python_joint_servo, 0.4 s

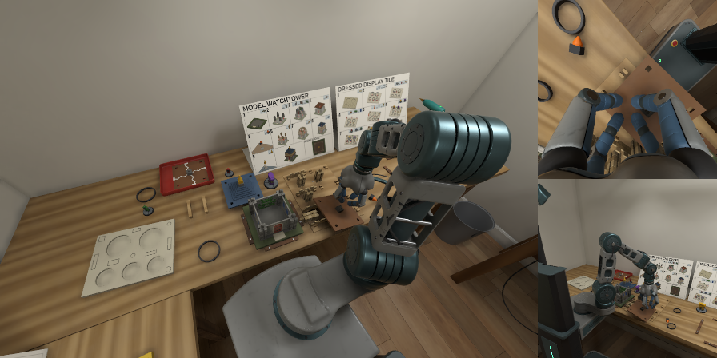R joints 94 -56 5 131 0 45 -121, 271 -339 67, 0 1 -100, 13 99 1, 26, tips 0 -24 157, 22 0 156, 0 21 156, -22 0 156. Torso joints 537. Base. Camera 9 127 706, 57 -30 -76, -46 -89 0
arm.servo_j([1.640, -0.972, 0.082, 2.284, -0.007, 0.780, -2.108])
arm.gripper.move(0.026)
arm.move_thumb(0.000, -0.024, 0.157)
arm.move_index(0.022, 0.000, 0.156)
arm.move_middle(0.000, 0.021, 0.156)
arm.move_ring(-0.022, 0.000, 0.156)
torso.move(0.537)
base.move(0.000, 0.000, 0.000)

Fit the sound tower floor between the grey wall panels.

arm.servo_j([1.636, -0.975, 0.084, 2.292, 0.000, 0.766, -2.105])
arm.gripper.move(0.032)
arm.move_thumb(0.000, -0.025, 0.157)
arm.move_index(0.025, 0.000, 0.158)
arm.move_middle(0.000, 0.026, 0.158)
arm.move_ring(-0.025, 0.000, 0.158)
